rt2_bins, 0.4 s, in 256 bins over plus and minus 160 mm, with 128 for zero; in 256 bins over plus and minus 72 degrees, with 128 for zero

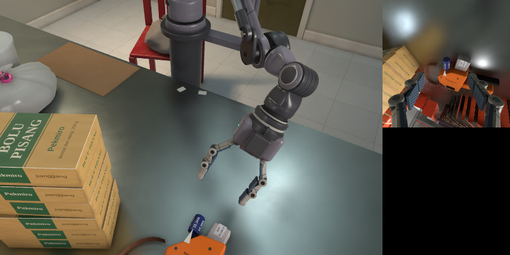R 488 390 118, 49 -25 -83, -10 93 -34, 80. Camera 801 506 600, -61 -37 -70, -52 86 0

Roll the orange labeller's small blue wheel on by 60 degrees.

0 127 129 131 128 128 128 62
